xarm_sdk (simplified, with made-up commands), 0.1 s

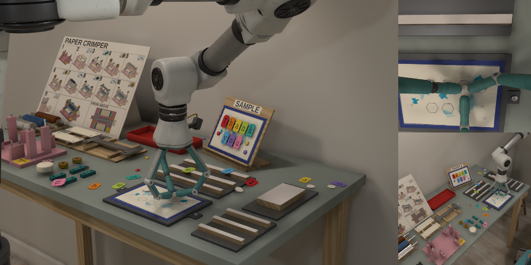R 446 -32 -2, 2 4 -100, -45 -89 -5, 11, tips 0 -11 166, 10 6 167, -10 6 167. Base. Camera -344 -830 510, 71 64 -29, 67 -74 0
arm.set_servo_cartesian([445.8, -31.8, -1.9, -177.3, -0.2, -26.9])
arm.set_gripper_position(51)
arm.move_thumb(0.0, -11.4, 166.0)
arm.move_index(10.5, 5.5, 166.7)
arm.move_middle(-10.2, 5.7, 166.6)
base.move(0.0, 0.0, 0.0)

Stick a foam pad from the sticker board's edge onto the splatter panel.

arm.set_servo_cartesian([446.1, -32.0, -10.0, -177.6, 0.0, -26.9])
arm.set_gripper_position(0)
arm.move_thumb(0.0, -5.4, 162.9)
arm.move_index(2.6, 0.9, 162.5)
arm.move_middle(-2.5, 0.9, 162.4)
base.move(0.0, -0.1, 0.0)
